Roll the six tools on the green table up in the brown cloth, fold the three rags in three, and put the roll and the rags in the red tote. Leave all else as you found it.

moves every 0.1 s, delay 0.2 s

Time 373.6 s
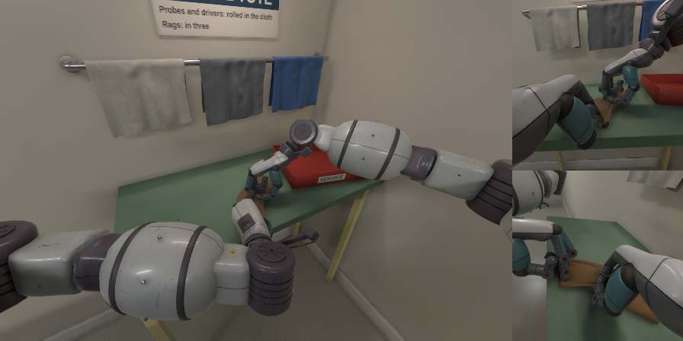C533 R508604372496596474402500518000t524551633i528566635m509555579e629557321 L502605350517576563562541433000t530446600i527448650m508446593e397571295 E483533

R500499502506501499500t501503499i501497499m500500503
R500498501506500499500m500499505
R500498501506500499500
R500498501506500499500m500500504 Li501506497
R500498500505500499500
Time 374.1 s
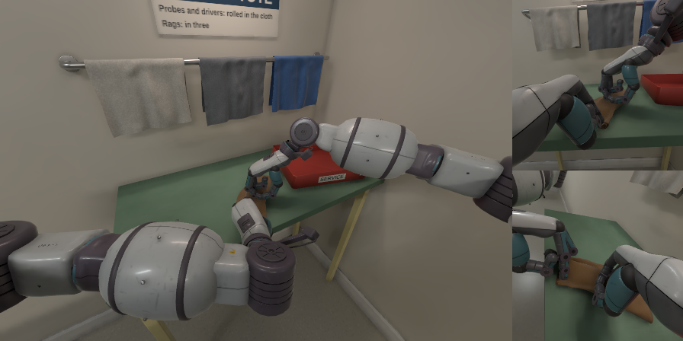C533 R508604372497598483402501518000t524551633i528566635m509555583e630555320 L502605350517576563562541433000t530446600i527449650m508446593e397571295 E483533

R500498501505500499500
R500499501506500499500
R500498501506500499500
R501498501505500500500
R500498501505500500500t500504498m500499501
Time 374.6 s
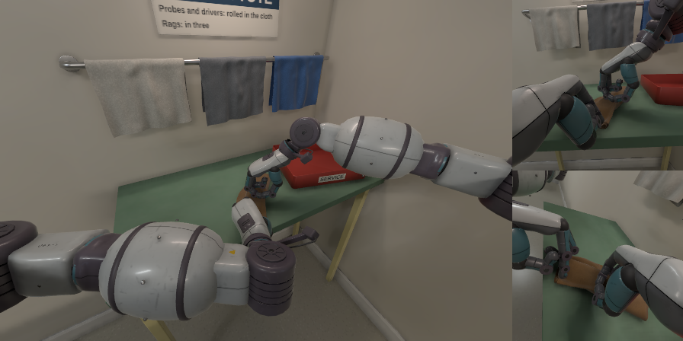C533 R508603373499600493402501518000t525551633i528566635m509555586e632554319 L502605350517576563562541433000t530446600i527449650m508446593e397571295 E483533

Li501507497
R500500501502500499500
Li501508496
R500500501501500500500 Li500509495
Li500507496
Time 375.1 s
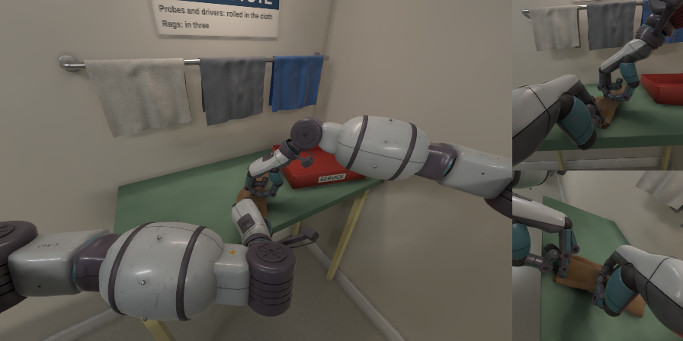C533 R508602373500600499402501518000t524551633i528566636m509554587e633554318 L502605349517576562562541433000t529446600i530450650m508446593e397571295 E483533

L500506500i502509496
Li502508496
Li502508496
Li502507496
Li501506497
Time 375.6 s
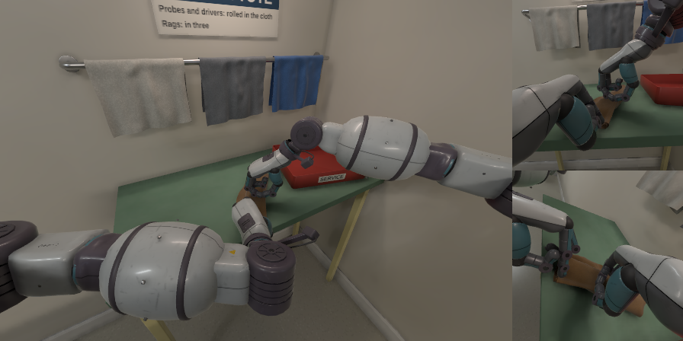C533 R508602373500600500402500518000t524551633i528566636m509554587e633554318 L502605350517576563562541433000t529447600i528450650m508446593e397571295 E483533

Li501505498
R500500502
Li498502498
R500500502 Li499505497
R500500503 Li500504498
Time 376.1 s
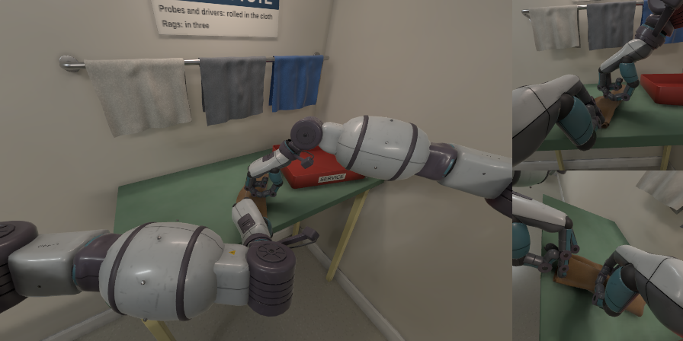C533 R508602373500600500402500518000t524551633i528566636m509554587e633554318 L502605349517576562562541433000t529447600i528448651m508446593e397571295 E483533

R500500504 Li500504498
hold
R500500503
hold
hold
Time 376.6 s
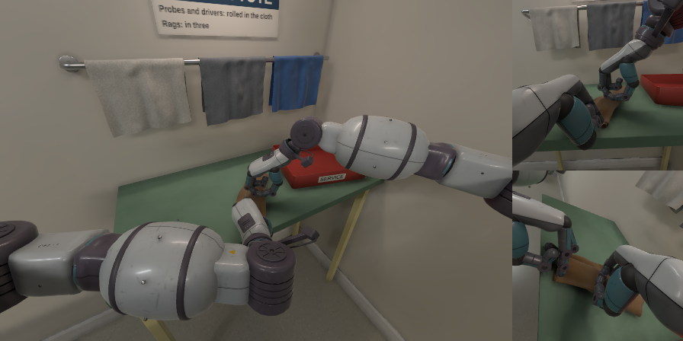C533 R508602374500600500402500518000t524551633i528566636m509554587e633554319 L502605350517576563562541433000t529446600i527448650m508446593e397571295 E483533

hold
hold
R500500502
Li500505498
hold
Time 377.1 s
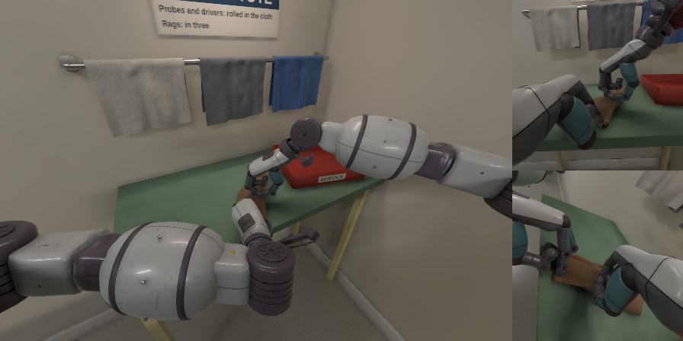C533 R508602374500600500402500518000t524551633i528566636m509554587e632554319 L502605350517576563562541433000t529446600i527448650m508446593e397571295 E483533

hold
Rt500503498i500498498m500500501
Rt500497499i499503499m500500503 Li500504498
Rt500492500i499508499m500500505
Rt500490501i499509500m500500505
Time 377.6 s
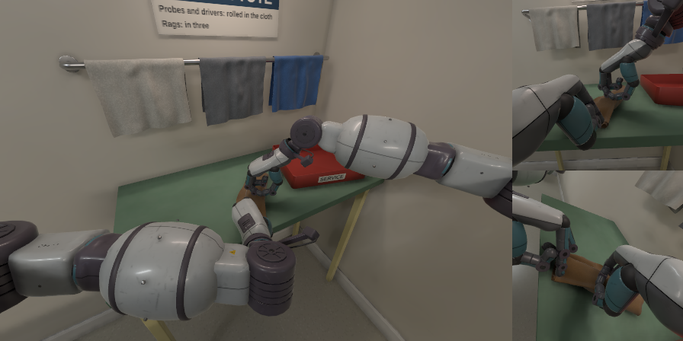C533 R508602374500600500402500518000t524551633i528567635m509554588e632554319 L502605350517576563562541433000t529446600i527448651m508446593e397571295 E483533

Rt500492501i499507501 Li499503499
R500501500t500496500
hold
Li499502498
Li498502498
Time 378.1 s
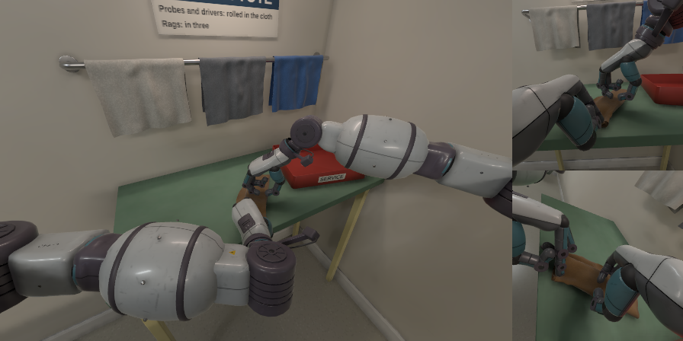C533 R508602375500600500402500518004t524541633i527576636m509554593e632554319 L502605349517576562562541433000t529447600i527446651m508446593e396571295 E483533

hold
Li499503498
Li498503498
Li498502498
R500500501 L499505501i498501499
R500498501 L499503501
R500495501 L499500502i497500499
R500491500e501493500 L499495502
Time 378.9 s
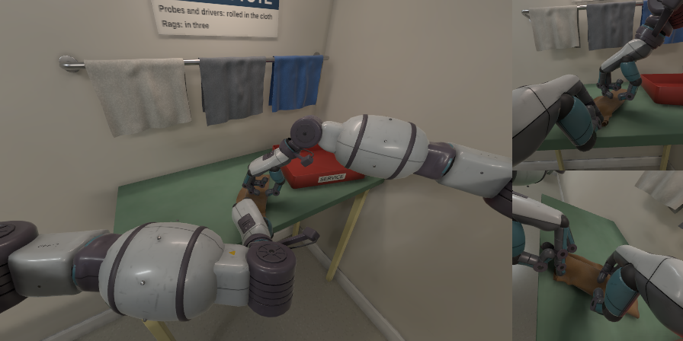C533 R508601374500600500402500518004t524541633i527576636m509554593e632554319 L502605349517576562562541433000t529448601i526444652m508446593e396571295 E483533

R500487500 L498489501i497500499
R500484501500501501500 L496483499500500501500i497499500e496488501
R500482501500504502500 L490479498499501502500i499498501e491483499
R501479502500507504500 L484475497497502504500e484478496
R501478503501509506500 L476472496496502506500i500499500e478473492
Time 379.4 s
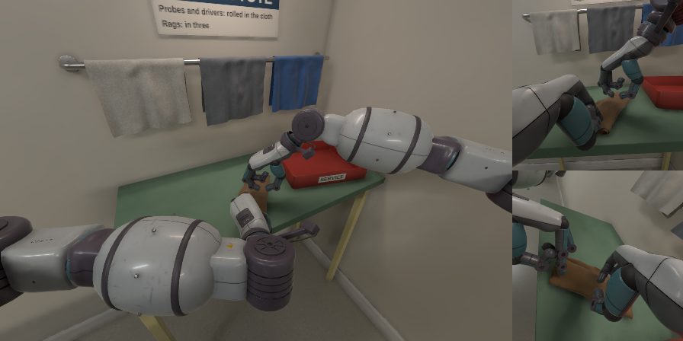C533 R508594375499600500402499521004t524541633i527576636m509554593e633551318 L500598349516577562561541432000t529447600i526442653m508446593e395567295 E483533

R501477504501511507500 L471468495496502507500i500499500e474469488
R502476503501512508500 L468467495496502508500e471467485
R502476503501513508500 L467467494495503508500i500501500e470466482
R502477504501513508500 L468469494495503508500e471470480
R501477504501512508500 L471471495495502507500i500500501e475472481
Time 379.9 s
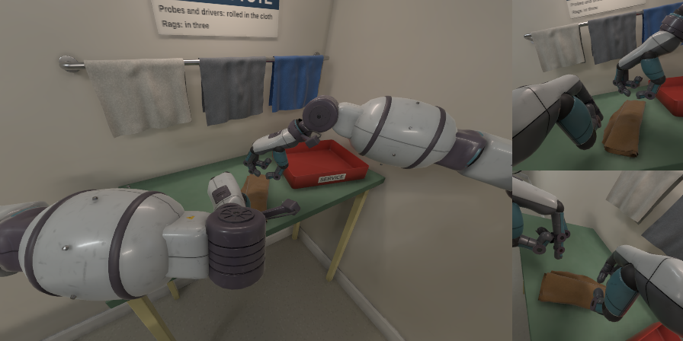C533 R509582377487599503409487540004t524541633i527576636m509554593e639548314 L485583346509583555553543427000t530445600i526440654m508446593e381551288 E483533

R501480503501510507500 L477477497496502506500e481477484
R501485502500508505500 L484484498498501504500e486484488
R501491502500506504500 L491491499499501503500
R501496501 L496496500
R500499500 L499499500
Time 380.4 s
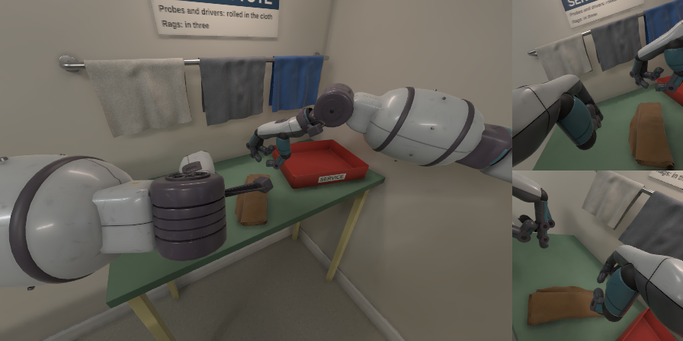C533 R509573378477597507419477554004t524541633i527576636m509554593e643546310 L474572344503586551546544423000t530446600i526440654m508446593e372541281 E483533

hold
R500500500500501500500
L500501500
hold
hold
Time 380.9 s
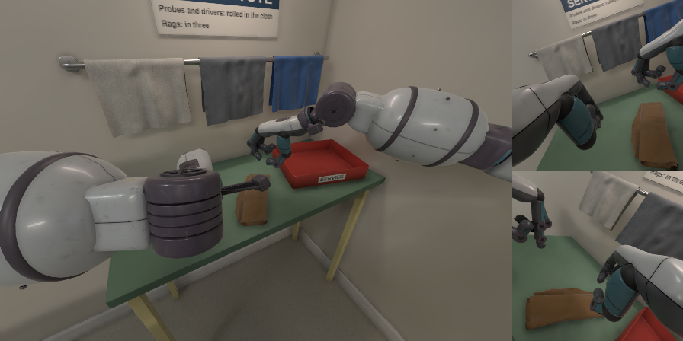C533 R509572378476597507420476555004t524541633i527576636m509554593e643546310 L474572344502586551546544423000t530446600i526440654m508446593e372541280 E483533

Lt500499502i499497501m500500501
Lt499501519i498480505m499499514
Lt496520545i497458505m498485539
Lt493555549i503448501m498450555
Lt494561530i504456497m498435544
Lt497544507i506471495m500450518
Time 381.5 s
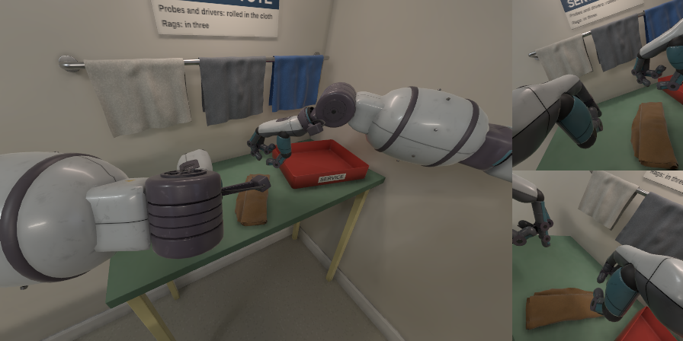C533 R509572378476597507420476555004t524541633i527576636m509554593e643546310 L474572344502586551546544423012t527455635i523408659m507438624e372541280 E483533

Lt499520497m500473501
Lt499508498m500486499
hold
hold
Rt500499501i500501502
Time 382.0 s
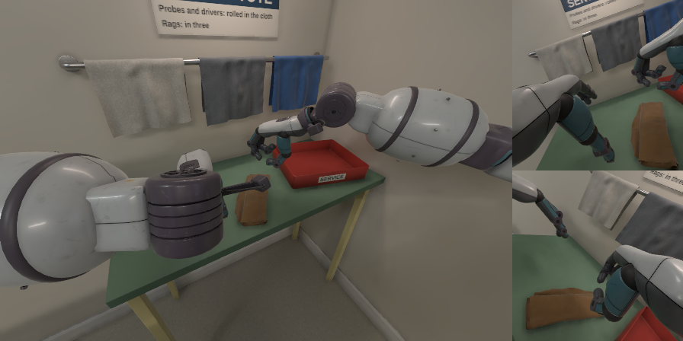C533 R509572378476597507420476555004t524541633i527576636m509554593e643546310 L474572344502586551546544423119t522512652i530371653m506373654e372541280 E483533

Rt500492509i498511511m499501512
Rt500474519i499530519m498510535
Rt499458518i501542515m497543555
Rt498459508i504534505m498565545
Rt498473499i505517499m499556521
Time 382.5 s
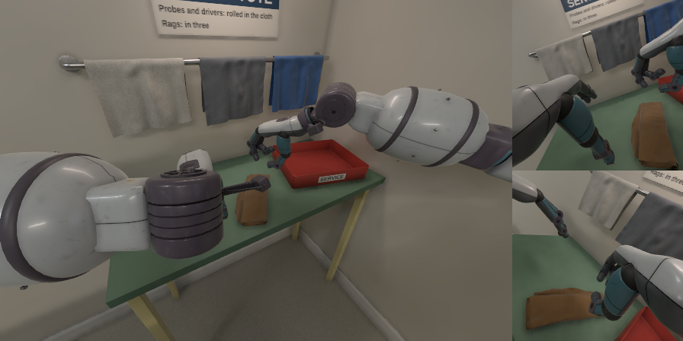C533 R509572378476597507420476555037t524522649i525600653m507559620e643546310 L474572344502586551546544423119t521514652i530370653m506370655e372541280 E483533

Ri503510498m500530503
Rt499495499m500516500
hold
hold
hold
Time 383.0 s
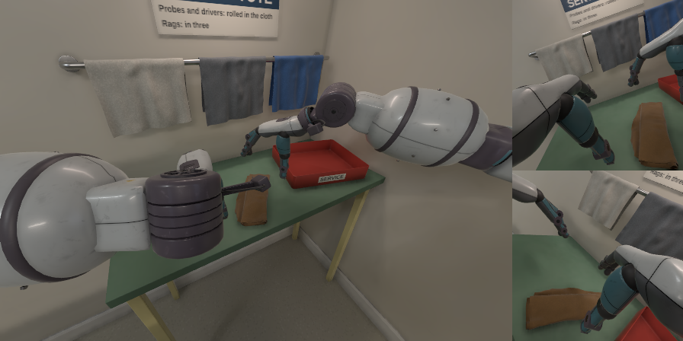C533 R509572378476597507420476555119t522486652i530630653m506628655e643546310 L474572344502586551546544423119t521514652i530370653m506370655e372541280 E483533

hold
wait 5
B508499490
B521497475
B531496461
R501505506 B532496461
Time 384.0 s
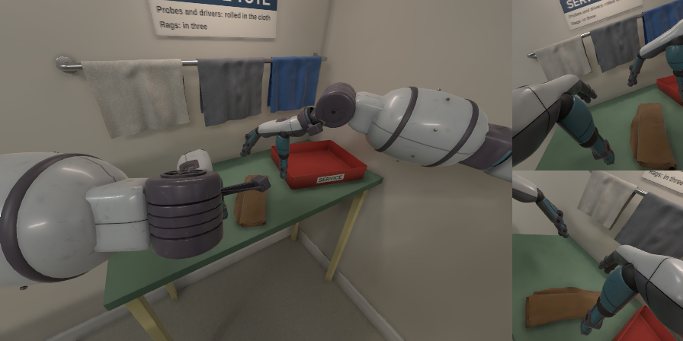C533 R509572378476597508420476555119t521486652i530630653m506630655e642546312 L474572344502586551546544423119t521514652i530370653m506370655e371541279 E483533

B522497473
hold
hold
hold
hold
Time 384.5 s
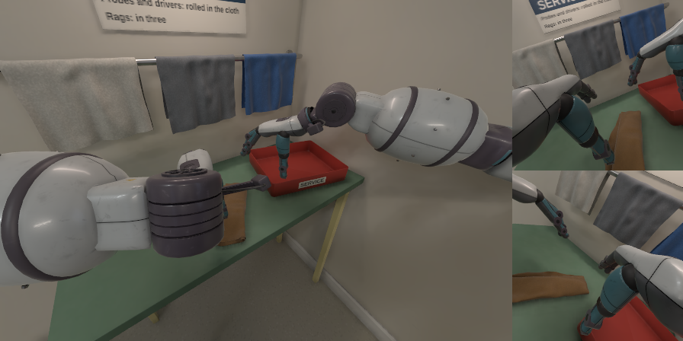C533 R509572378476597507420476555119t521486652i530630653m506630655e643546310 L474572344502586550546544423119t521514652i530370653m506370655e372541280 E483533

hold
hold
hold
hold
hold
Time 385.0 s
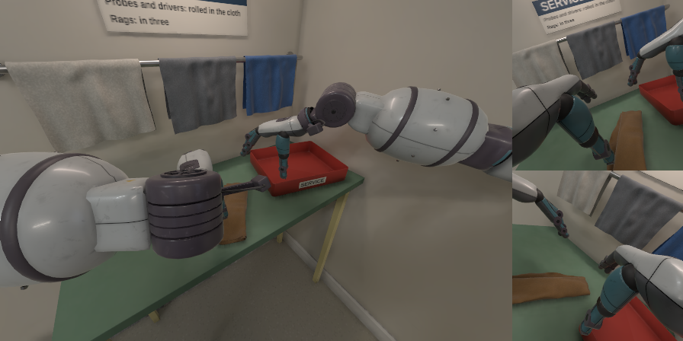C533 R509572378476597507420476555119t521486652i530630653m506630655e643546310 L474572344502586550546544423119t521514652i530370653m506370655e372541280 E483533

hold
hold
hold
hold
hold
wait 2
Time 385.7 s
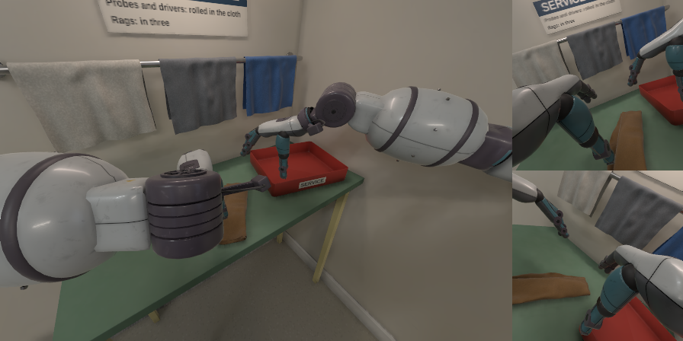C533 R509572378476597507420476555119t521486652i530630653m506630655e643546310 L474572344502586551546544423119t521514652i530370653m506370655e372541280 E483533

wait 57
R497496500t500501501i500498501m500499500 L497496500t500494502i500506502m500501500
R494492499501501501500t500504501i500495501m500495500 L492492500t500490502i500509502m500505500
R488486498502502502500t500508501i500492501m500492500 L485486499501499501500t500488501i500511501m500508500
R484480497502503503500t500510501i500491500m500490500 L479481499501498502500t500489500i500510500m500510500
R479474497503504503500t500511501i500491500m500490500 L474474499502498502500t500491499i500509499m500510499e483482480
R476471497503504504500t500509501i500491500m500490500 L470471499502498502500t500491500i500509500m500510500e479481475
R474470497503504504500i500490500m500489500 L468469498502499503500t500490500i500510500m500510500e479483472
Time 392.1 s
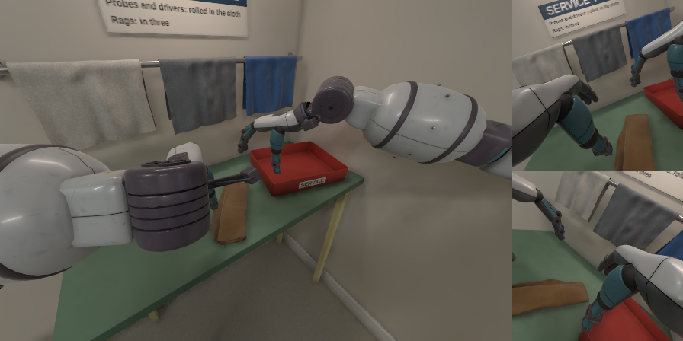C533 R503566378474596510423473557104t521495653i530619655m506620655e640544313 L467565344500586551546546424096t521499653i530385655m506380655e366536274 E483533

R474470497504505504500t500502498i500490500m500489500 L469470498501499503500t500489500i500510500m500511500e482484473
R475469497504505504500t500505499i500490500m500489500 L469469499501498503500t500489500i500510500m500511500e482484473
R475470497504504504500t500508500i500490500m500490500 L469469499502498502500t500490500i500510500m500511500e482485471
R475469497504504505500t500510500i500489500m500490500 L469470499502498502500t500491500i500505500m500511500
R474471497503504504500t500511500i500490500m500495500 L468470498502498503500t500498500i500505500m500506500
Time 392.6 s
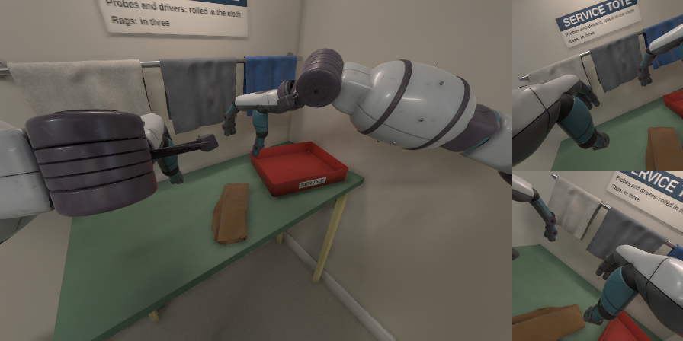C533 R490550377468593518430464562077t522506653i530603655m506603655e631541321 L451550344494584554546550427064t521483653i530401655m506397654e356528260 E483533

R474470497503505504500t500510500i500495500m500495500e478488515 L468469499502498503500t500498500i500504500m500505500
R475470497504505504500t500510500i500497500m500495500e478487514 L468470499501498502500t500498500m500504500
R474470497504504504500t500500499i500498500m500498500e477489514 L469470499502498502500i500502500m500501500
R473472497504504504500t500503499i500495499m500497499e473491515 L470471500502498503500t500500499m500501500
R472474499504504504500t500501500i501500500m500499500e471491515 L469474502t500499500i500501500
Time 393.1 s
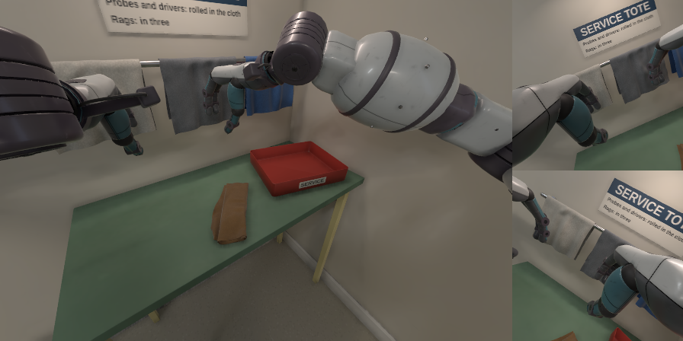C533 R477534376463589527438455564051t521521653i529592655m506592655e619535329 L434534343489582556546554430048t521477653i530408655m506408654e348522245 E483533

R471475501504504503500t500500501i500501500m500500501e469490515 L469475504502499502500m500501500
R469477501504504502500t500503500i500499500m500499500e469487514 L470477505502499502500
R468477501504504502500t500502500i500501500m500500499 L470477506502499502500i500499500
R469478502504504502500t500502500i500500501m500499500 L470478505502499502500
R468479502505504503500t500502500i500501500m500501500 L470478505502499503500
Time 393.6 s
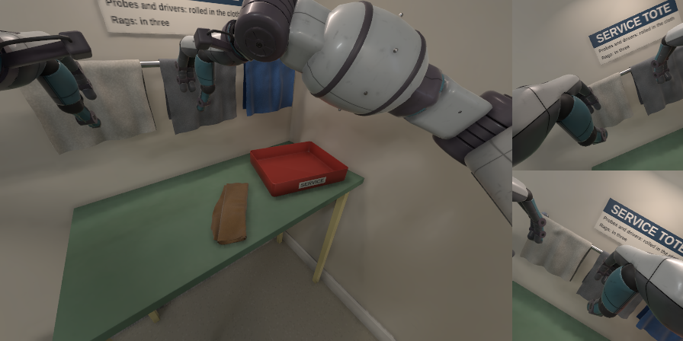C533 R463522376461585534445448565049t521521653i530590654m506591655e607531335 L420522345485580558546557432046t521476653i530409655m506408654e345521236 E483533

R468478502505504503500 L470478506
R468478501504503502500e466486508 L471478506502499502500e496496483
R469478502504503502500i500501500e465486507 L471478506502499502500
R469478502505504502500e466487506 L471478505502499503500
R471481502504504502500e469487504 L473480506502500502500
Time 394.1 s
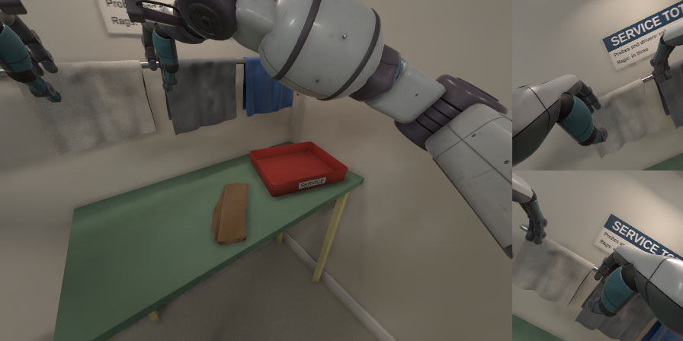C533 R445509378460581543451442565046t522525653i530591654m506592654e585523341 L403509348481578559544561434047t521475653i530408655m506409654e342519225 E483533

R474484504504503502500 L475484507502500502500e498500491
R480488505503502502500 L480488507e499504497
R485495507 L486494508e500503500
R490495509501501501500 L491495509e500501501
R494498507 L495498508e501500503
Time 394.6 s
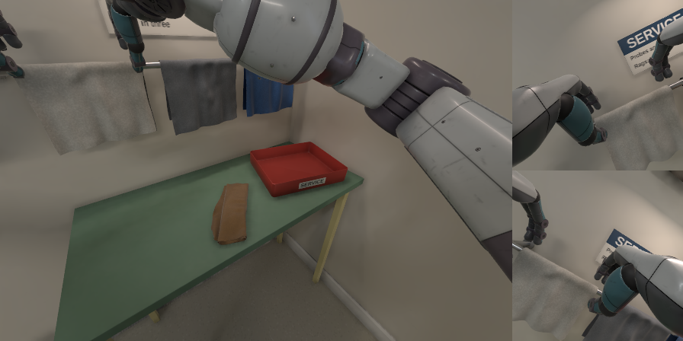C533 R432501380460577549456437564046t522525653i530591654m506592654e573520344 L391501352478576561543564436046t521475653i530408655m506409654e341519223 E483533

R497500505 L497501505
R498500503 L498500503
R499500502
hold
L500500500
